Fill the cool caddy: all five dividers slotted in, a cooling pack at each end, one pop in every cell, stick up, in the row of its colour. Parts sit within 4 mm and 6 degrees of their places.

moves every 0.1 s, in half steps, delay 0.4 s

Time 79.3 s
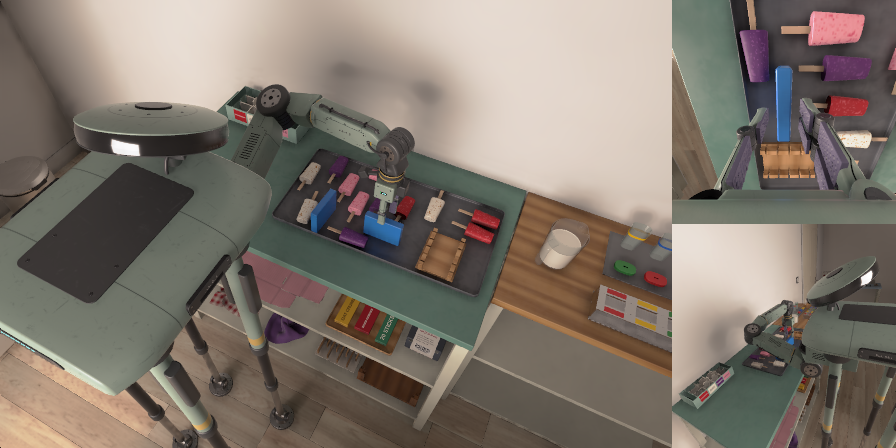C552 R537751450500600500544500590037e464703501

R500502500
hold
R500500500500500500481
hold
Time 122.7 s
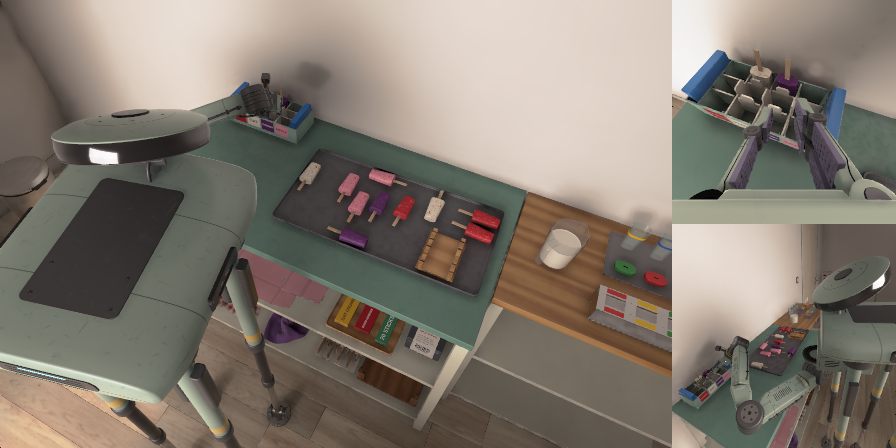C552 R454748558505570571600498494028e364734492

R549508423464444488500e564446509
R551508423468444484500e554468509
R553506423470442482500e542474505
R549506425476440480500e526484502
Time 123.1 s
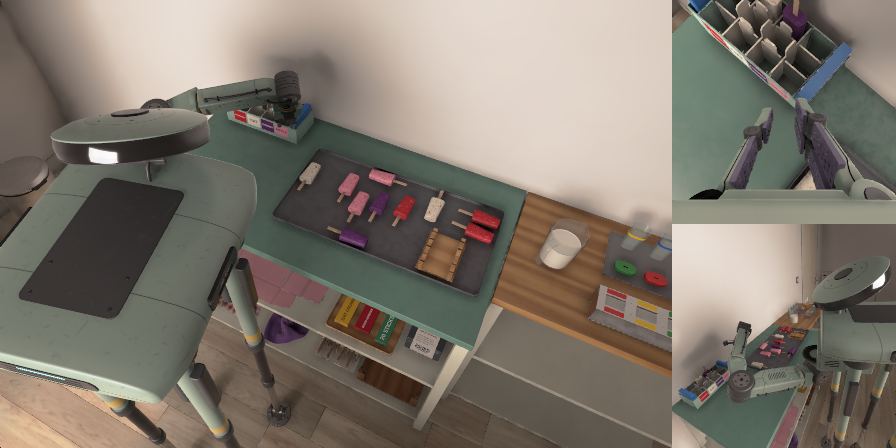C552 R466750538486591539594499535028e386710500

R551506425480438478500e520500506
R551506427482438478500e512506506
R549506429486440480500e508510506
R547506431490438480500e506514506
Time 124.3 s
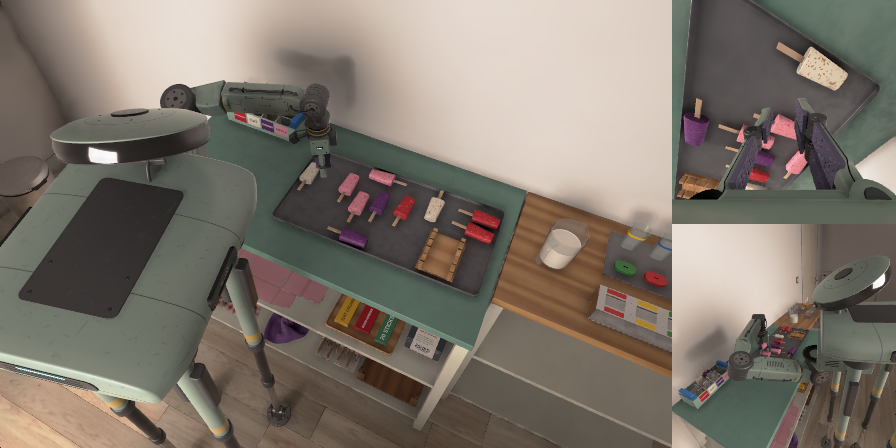C552 R496753493509600502490499600028e400704503

R543504439504434494500e580492501
R541506438504436494500e586490495
R537512444504442496500e582490491
R526524460504456496500
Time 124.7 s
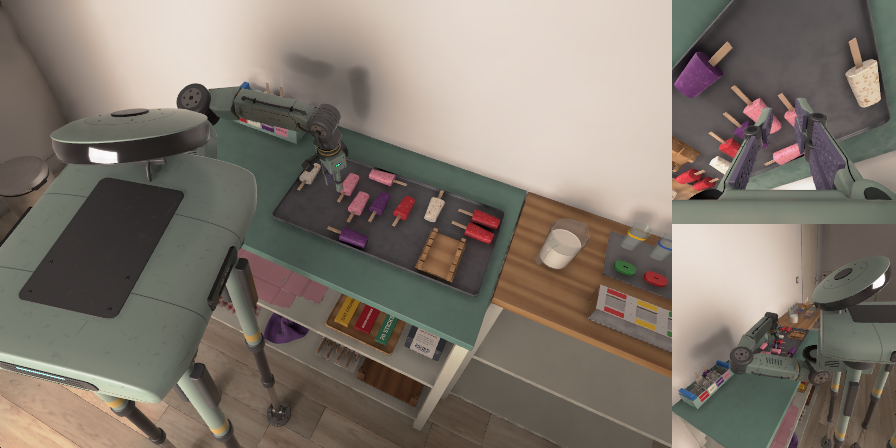C552 R505754480514599510445500584028e410705505

R516532474502470498500
R508530488500484498500
R502520496
R500512500
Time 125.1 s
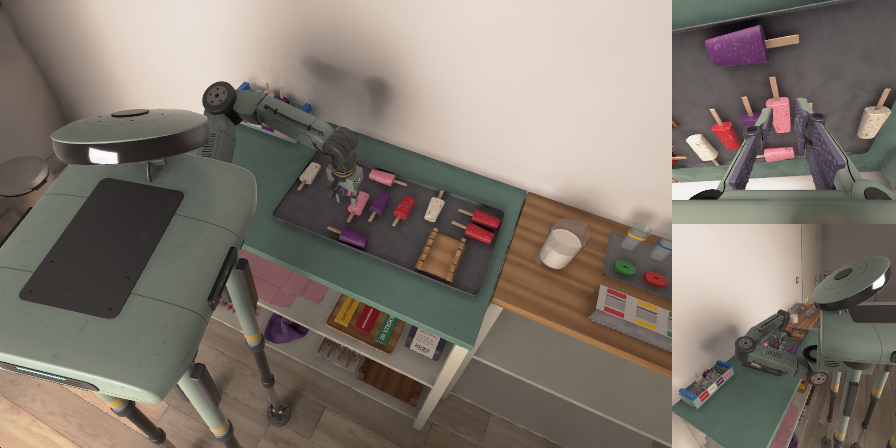C552 R513756468511598519414499552028e428703504

R500504500
R500500500
hold
hold
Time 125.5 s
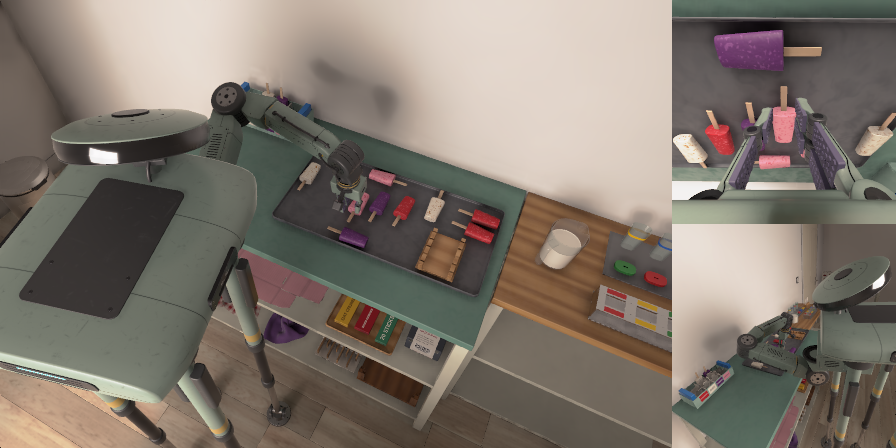C552 R515762465510597520410500543028e434703503

hold
R500512500500500500490
R500528500
R500540500
R500544500
R498536500
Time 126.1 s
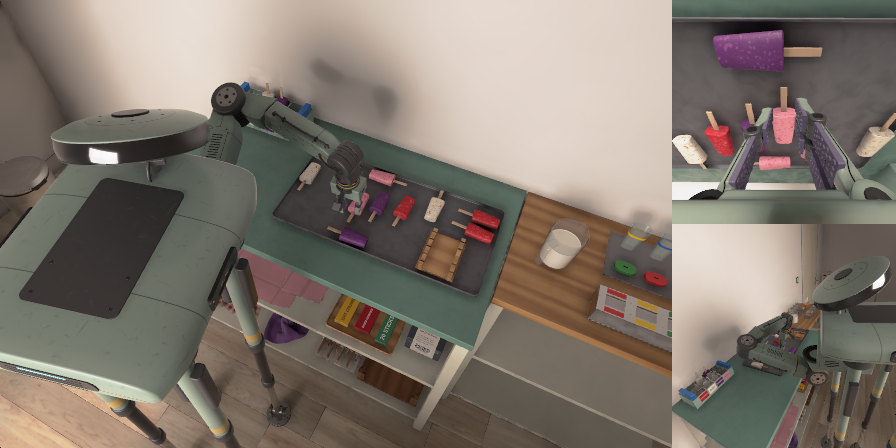C552 R515762465510597520410500543028e434703503

R498522500
hold
hold
R502500500500500500489
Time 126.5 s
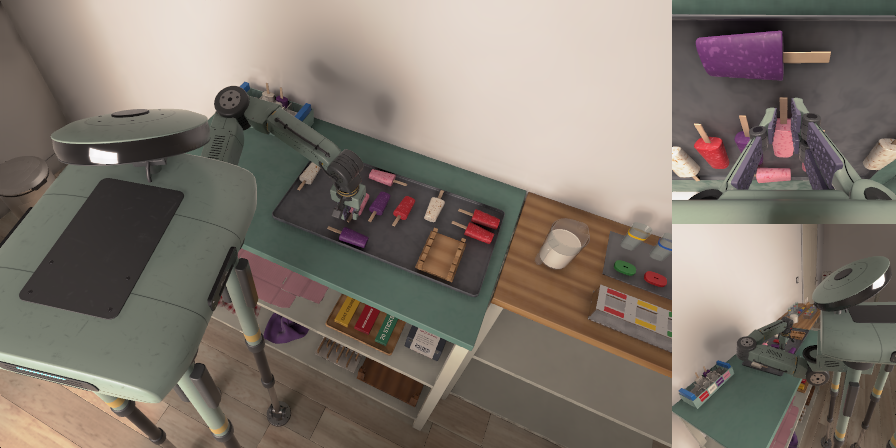C552 R515771465510597520410500543018e435707505

hold
R500500500
hold
hold
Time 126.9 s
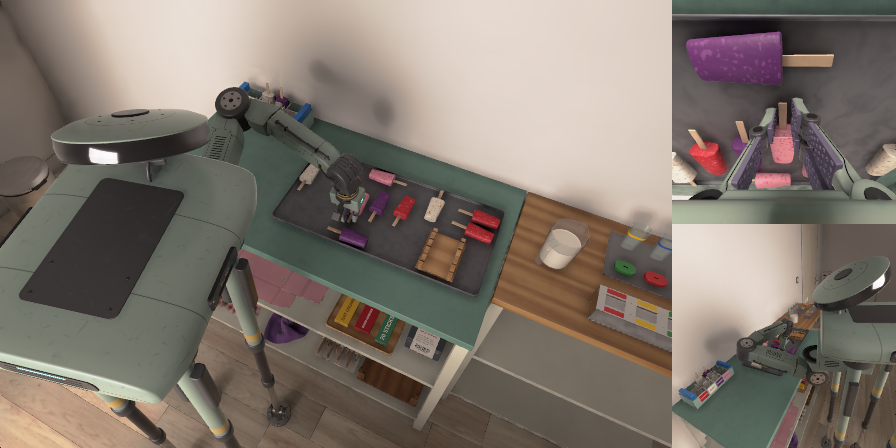C552 R515773465510597520410500543017e435708505

hold
R500500500500500500497
hold
hold
hold
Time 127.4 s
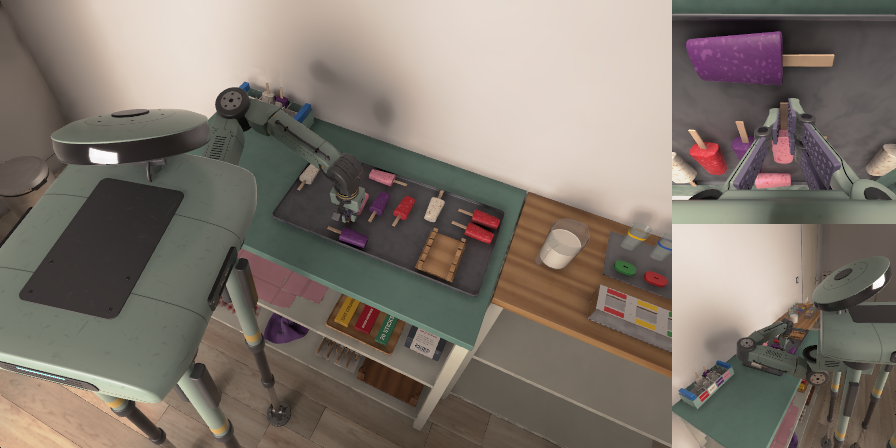C552 R515773465510597520410500543009e435708505

hold
R500484500e498486496
R498468504500504502500
R492452518498520502500
R486444534496536502500
R479448548496550502500
R477460556496562504500
R475472562496566506500e440532511
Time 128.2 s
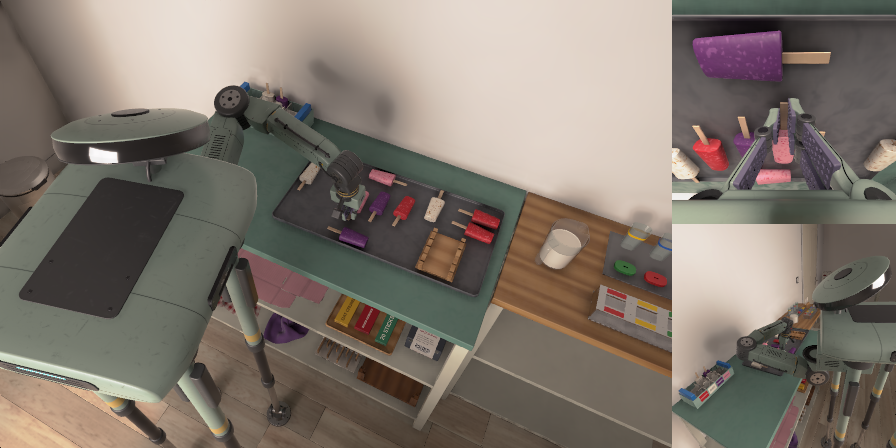C552 R514768466510598520411499546009e432706505

R473478560496566506500e448530507
R473480562498566506500e456534507
R473480562498566508500e472530506
R473480562500566512500e482514502
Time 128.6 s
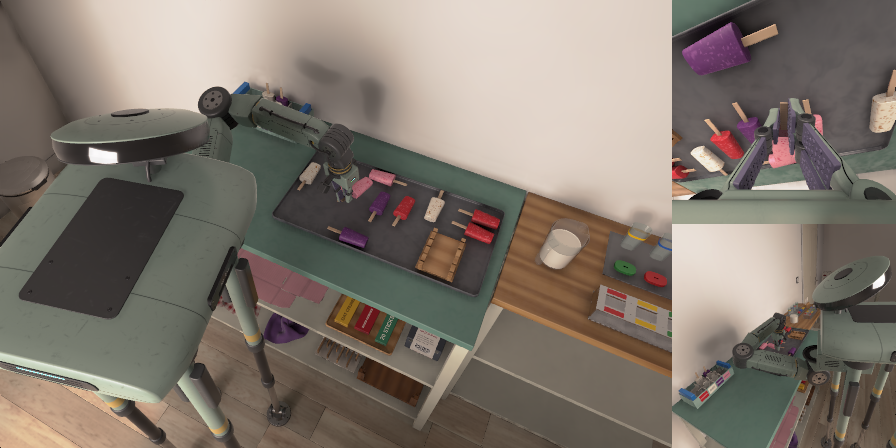C552 R510759475514598513431500572009e422710507

R473480562500566514500e482480494
R471478564502566514500e482456488
R469474566504566516500e490450486
R469474566506564518500e504470492
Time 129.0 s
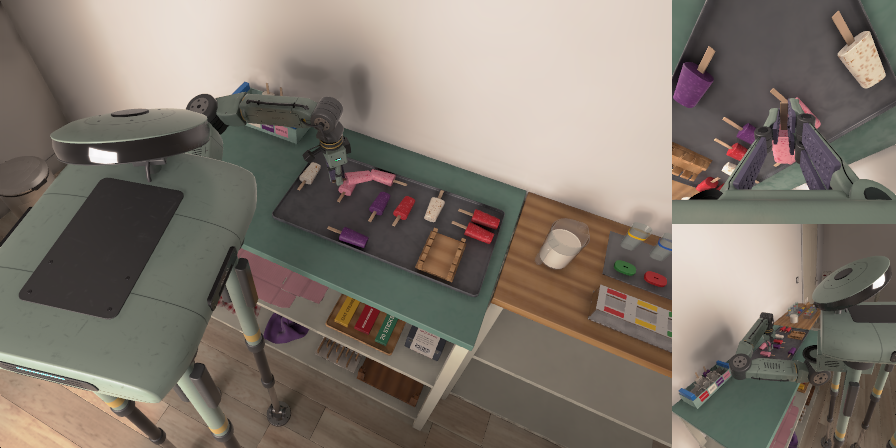C552 R504754490512599502479501598009e412718509

R471474568508564518500e506466490
R471474568512562520500e504458486
R469472568516562520500e502462486
R469470570520562520500e498474490
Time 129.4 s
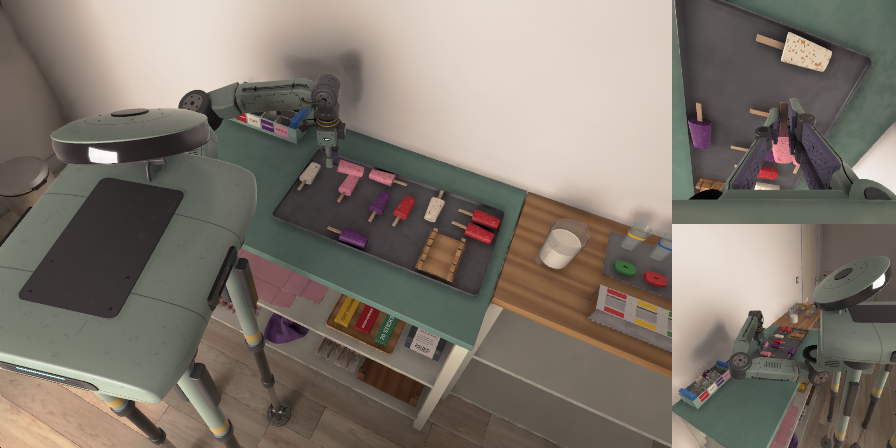C552 R498749502503600499521500598009e409711507

R469470574522562520500e492478490
R469468574526560518500e482480490
R471468572530556516500e470482488
R471468576534556514500e456484485
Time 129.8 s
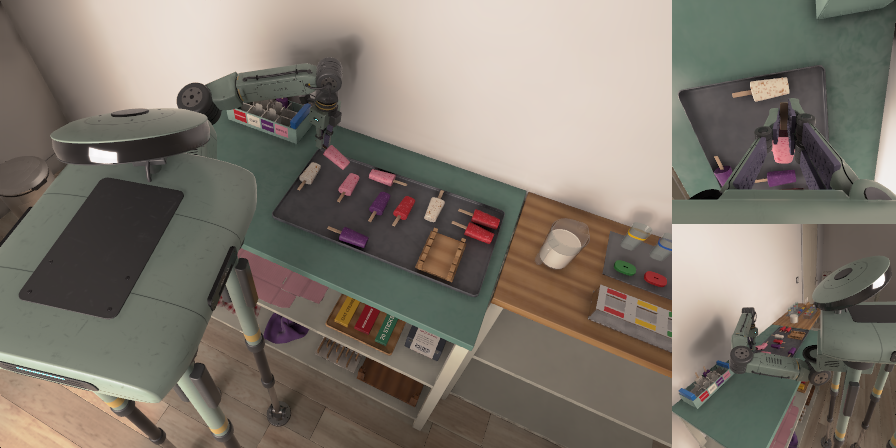C552 R491743518488599511567500575009e410703504

R469466578538556512500e444500489
R469466576540554508500
R469464580544552507500
R469462582548548501500
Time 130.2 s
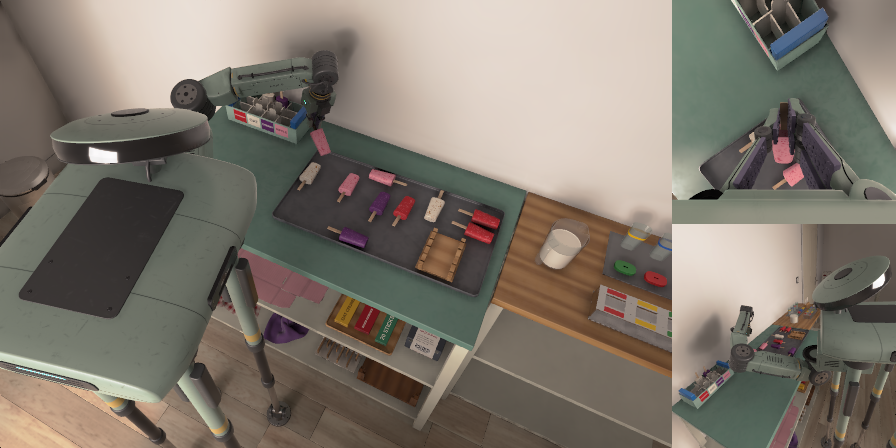C552 R485737532485594532590500544009e407699502

R471462580550544497500
R469466582552540493500
R469474582554540489500
R471492578550538487500
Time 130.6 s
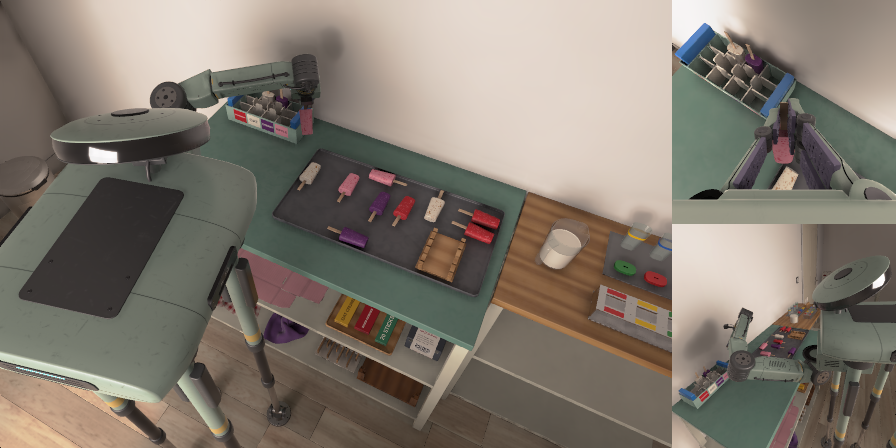C552 R478729551499576565600500501009e388702498

R475512566544532485500
R481534546532522486500
R492548522516514492500
R498542508506506496500
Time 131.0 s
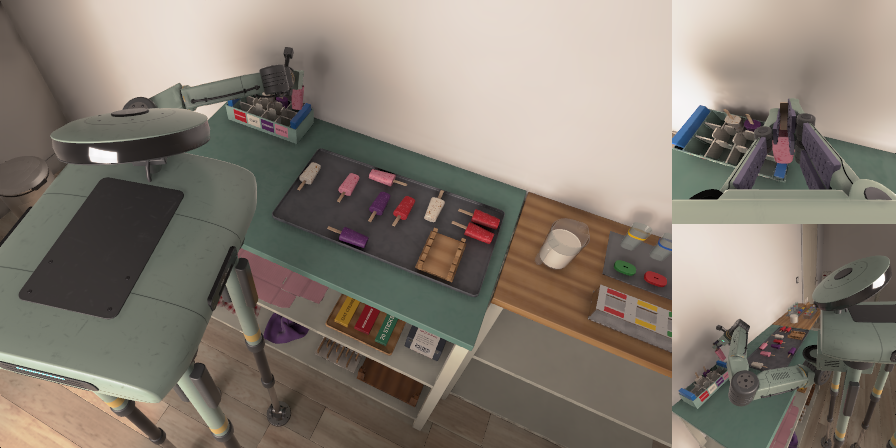C552 R471722568525546585596500472009e368716492

R500526502
R500512500
hold
hold
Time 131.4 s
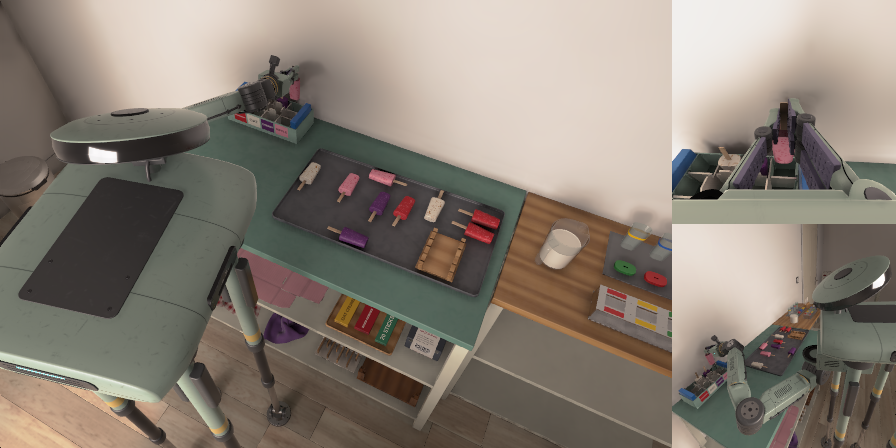C552 R468729577540527587591500458009e361731489

R500510498
R502522498
R502540498
R502552498
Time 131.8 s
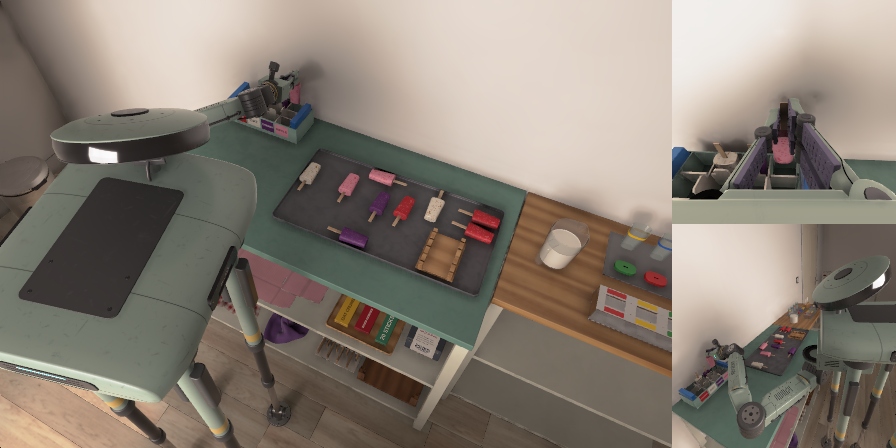C552 R468732577540527588591500458009e361733489

R500558498
R498556500
R498548500
R500536500
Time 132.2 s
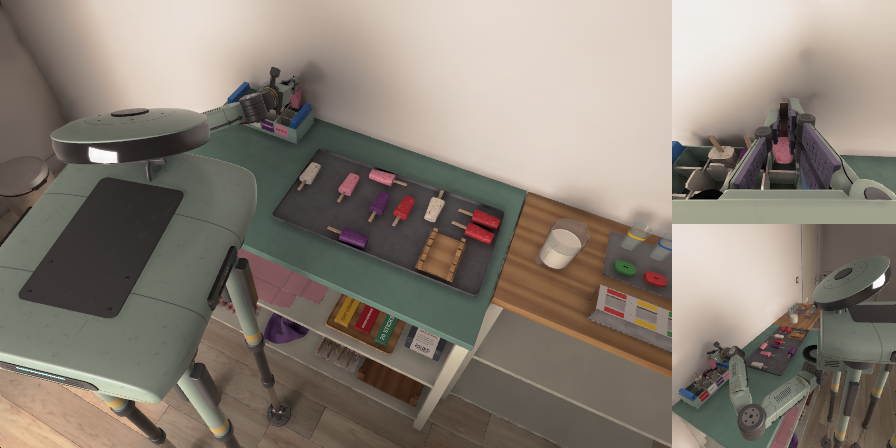C552 R468739576540527588591500458009e361738489

R500526500
R500514500
R500508500
hold
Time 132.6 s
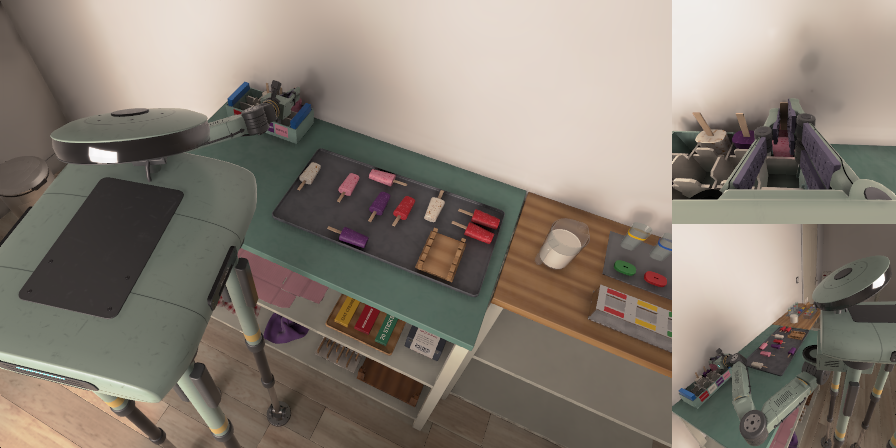C552 R468749576540527588591500458009e360744488

hold
hold
R500498500500502500512
hold
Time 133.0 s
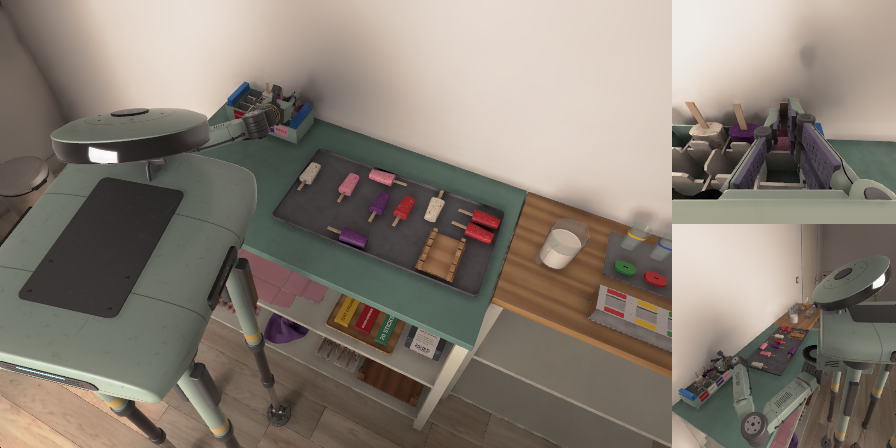C552 R468752576540527588591500458009e360747488

hold
hold
hold
hold
hold
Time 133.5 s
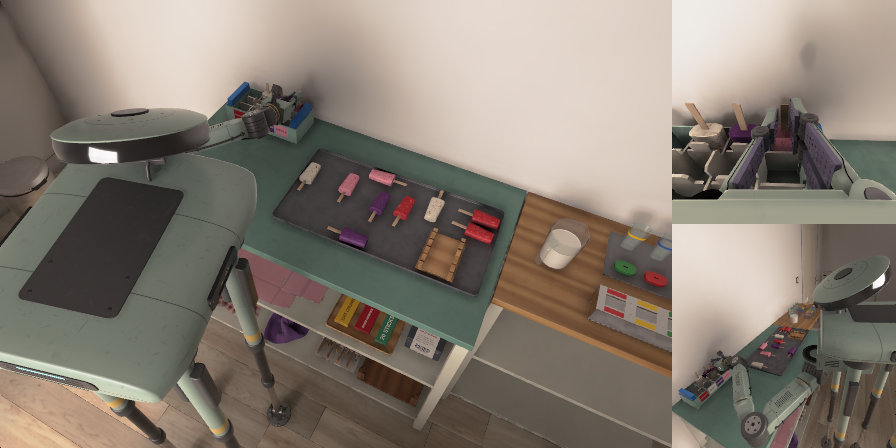C552 R468752576541527587591500457020e360747488

hold
R496492490
R494482476496498500507
R501474454488490504500
R513474434478482510500
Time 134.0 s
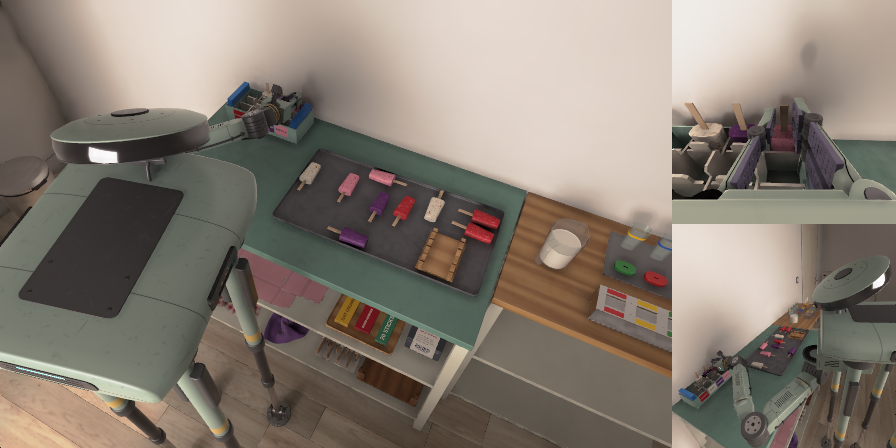C552 R468752576541527587590500457021e360747488

R531484420464474514500
R545494413452466515500
R557504413446462513500
R561508415446460511500
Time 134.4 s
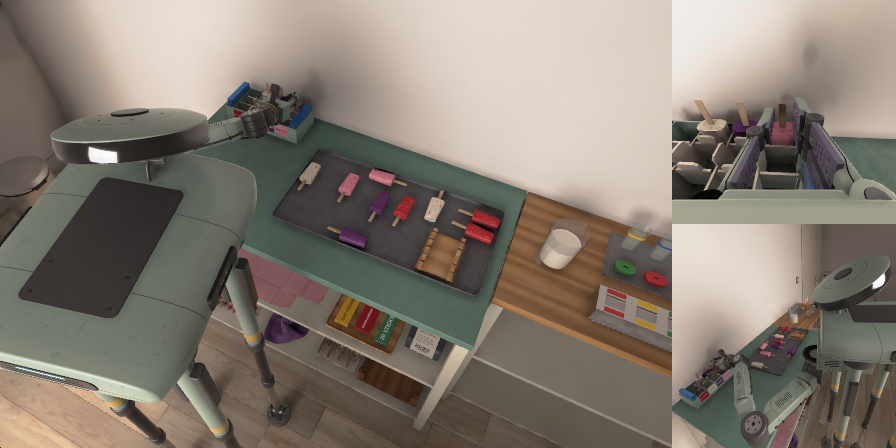C552 R468748569537532587592499462028e361739489

R559510421448460505500e631434542
R557508421452456501500e616414519
R557506421454452499500e610412505
R557506421458450495500e602432499
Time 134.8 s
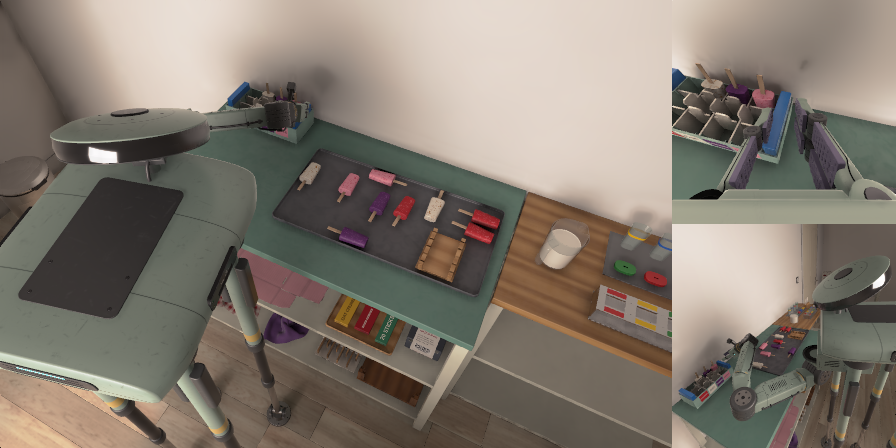C552 R476747554516559579598498482028e377726500

R557508425460446490500e590474503
R555508429464446488500e576488501
R555508429468444484500e562486497
R555506429472444482500e550496499
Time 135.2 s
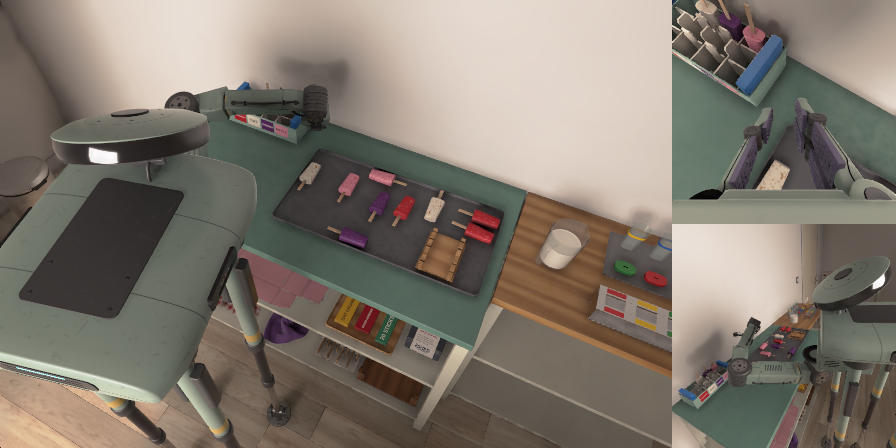C552 R488749537493584554599499514028e403710505

R553506431476444482500e540510502
R555508431478440480500e534516504
R553506433484440480500e524512502
R553506435486438480500e520506500
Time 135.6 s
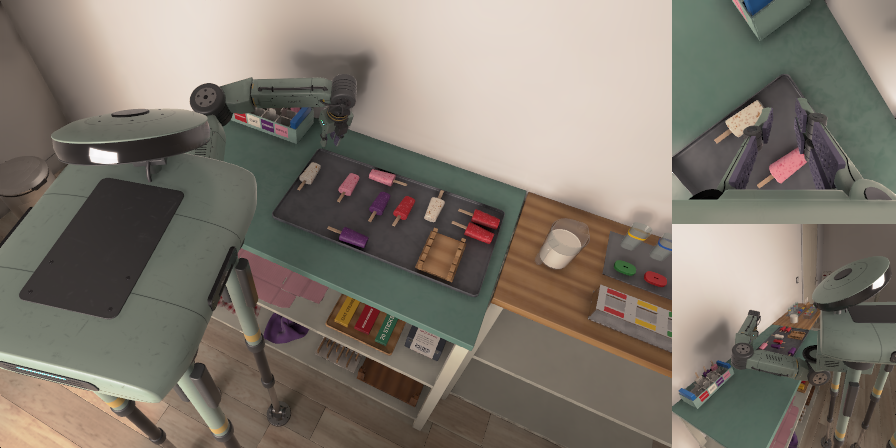C552 R502751519485596523583499556028e422705505

R553506437490440480500
R553506437492438480500e518512502
R551504439496438482500e520510500
R551504439498436484500e524494494
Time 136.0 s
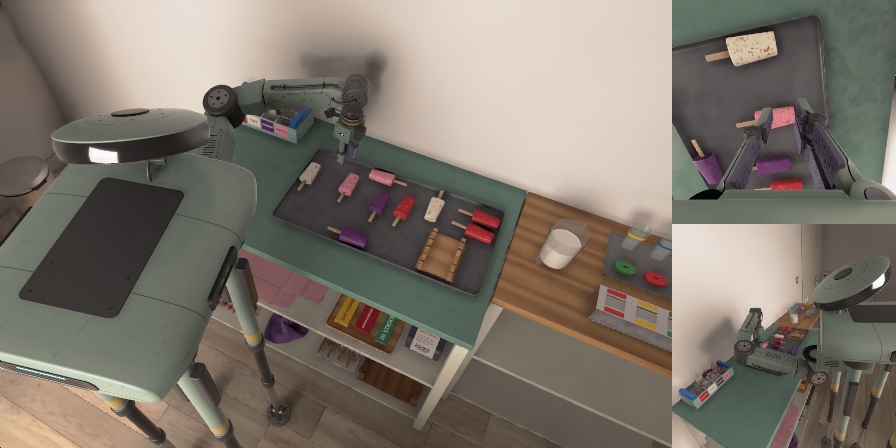C552 R513752504494600504551499586028e428707506

R549504439500436486500
R549504439500434488500
R549504441500434490500e550500489
R549504443502434490500e558500485
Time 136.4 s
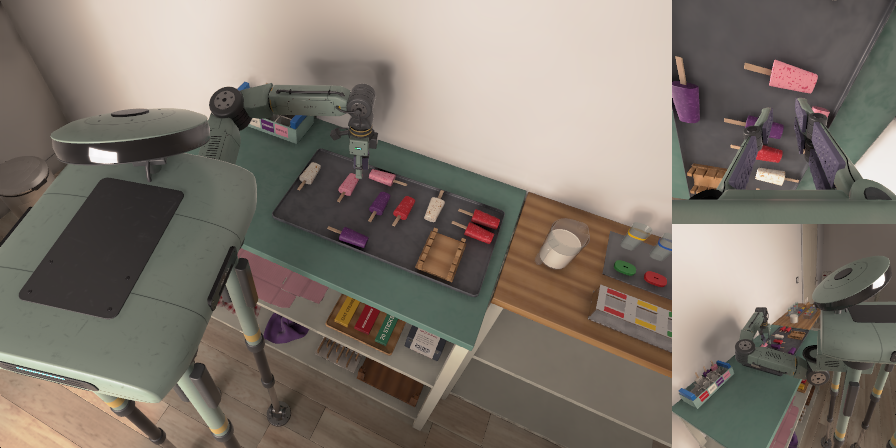C552 R524753491507600500507499600028e433708505

R549504443504436492500e562492479
R547504443504436492500e570500475
R545508443504436494500e574504471
R541514450504442496500e566496467
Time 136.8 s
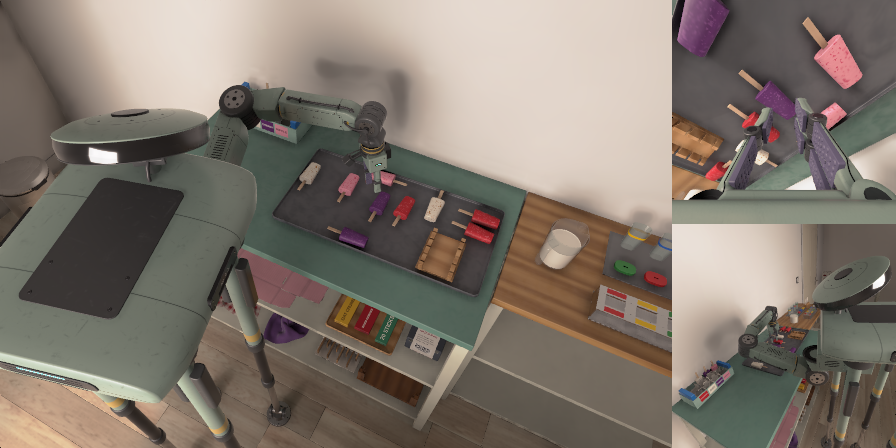C552 R534754480513599505465499594028e440706503

R530522462504456496500
R518530476502472496500
R508530490500486498500
R502522498
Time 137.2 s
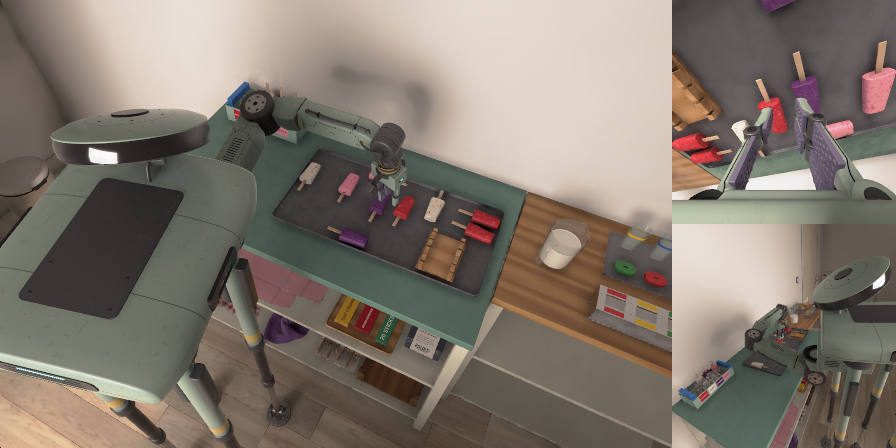C552 R545756466513598516423500564028e459705496

hold
R500502500
hold
hold
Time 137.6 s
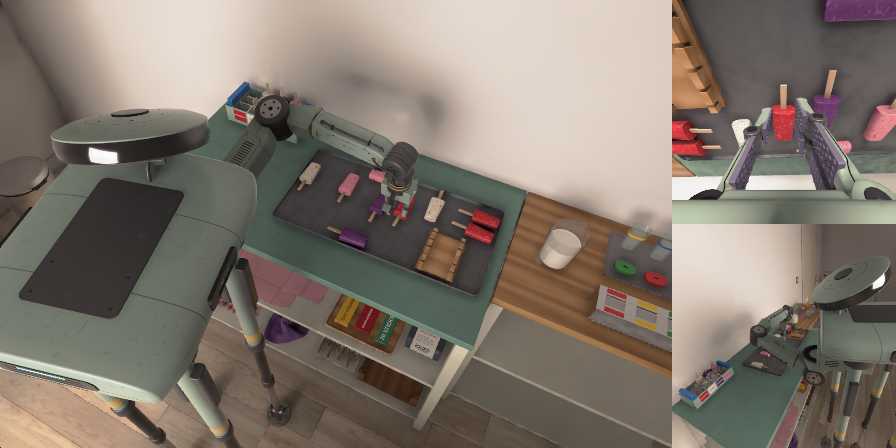C552 R548761462511597520413500549028e463706494

R500514500500500500490
R500528500
R500540500500502500500
R500544500e502514504
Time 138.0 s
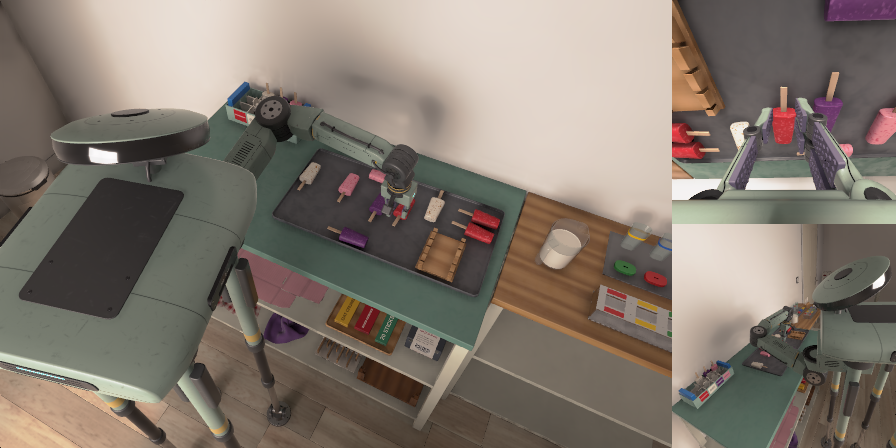C552 R549762462511597520413500549028e463707494

R498536500
R500520498
R500508500
R500504500
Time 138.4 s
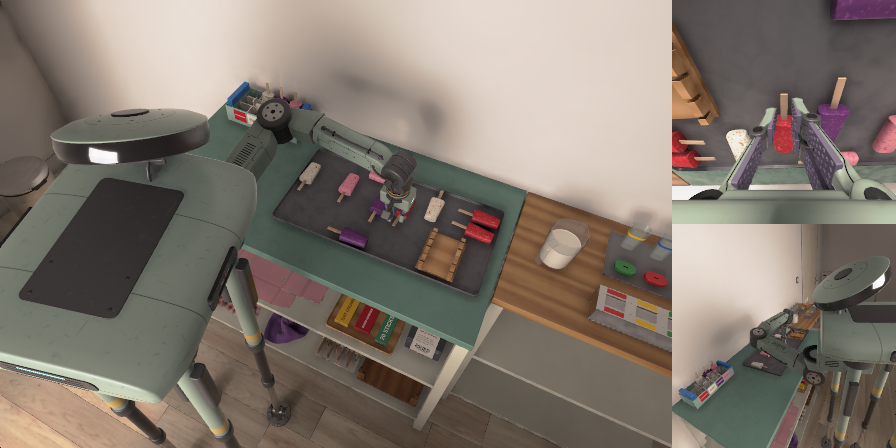C552 R549770462511597519413500549018e463710495

hold
R500500500500500500489
hold
hold
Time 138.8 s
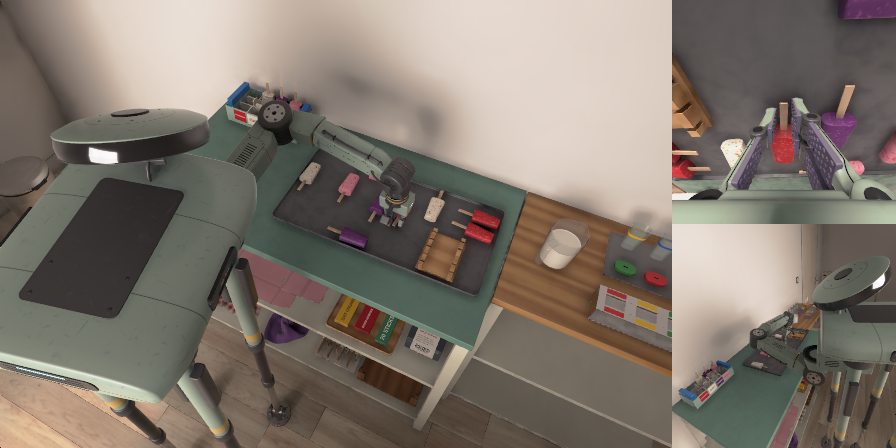C552 R548773462511597520413500549018e464711495

hold
hold
hold
R498484500500502500497
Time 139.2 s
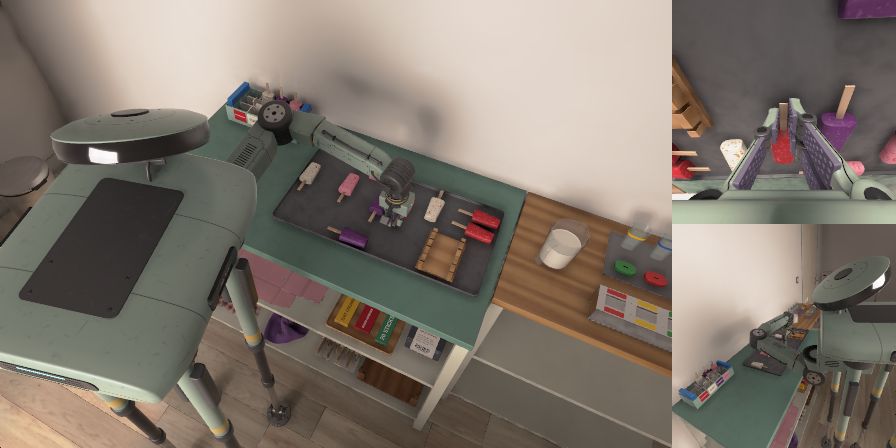C552 R548773462511597520413500549010e464711495

R496468504500504500500
R484450520498514502500
R468442538496528504500
R447444557492544506500e424492533
R431450573490556510500e410502539
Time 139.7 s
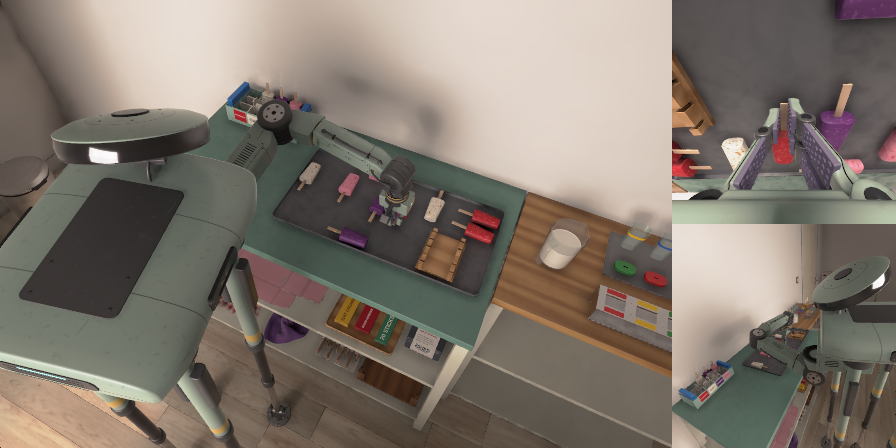C552 R548771462511597519414500550009e463711495

R425462581490562512500e412512535
R427470581492564514500
R425472585494566516500
R423472583494566516500
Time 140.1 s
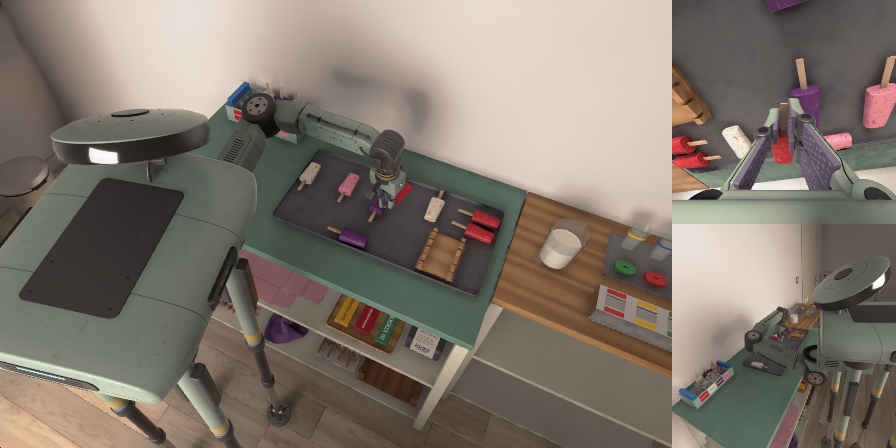C552 R540759471512599512429500570009e453708500

R423472583496564520500e450484503
R423472585500564522500e456464495
R425468585502562524500e466468494
R425470583504560524500e468456488
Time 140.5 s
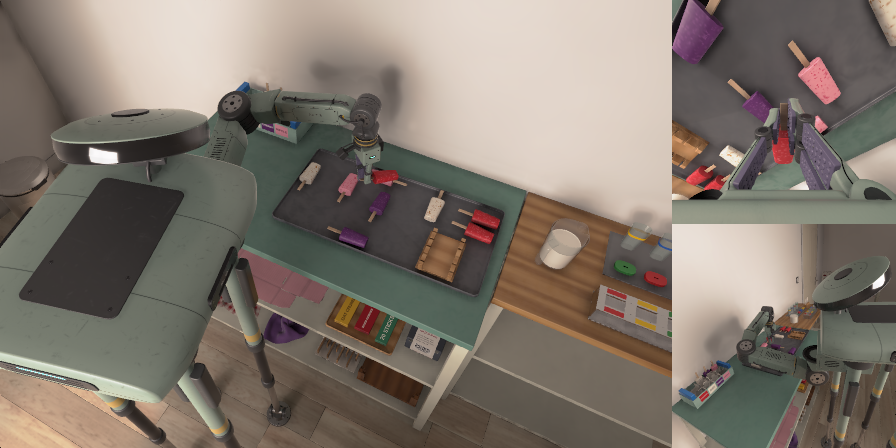C552 R524752488505600502468500595009e436712506

R425470585508560526500e468452484
R423468585512560526500e470466488
R423466587514562526500e464478490
R423466589516562526500e456478489
